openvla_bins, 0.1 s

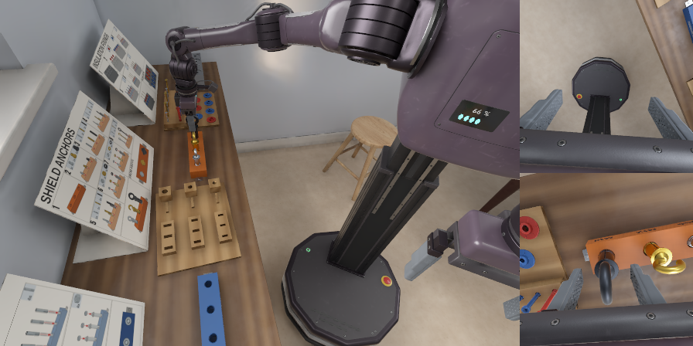R -244 -186 989, -5 66 75, 11 75 -66, 60. L 258 148 348, -4 66 75, -92 -32 23, 110. Base. Camera 730, 5 -66 -75

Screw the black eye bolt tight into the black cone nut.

128 128 128 128 126 124 139 128 128 128 128 128 128 255 128 128 128
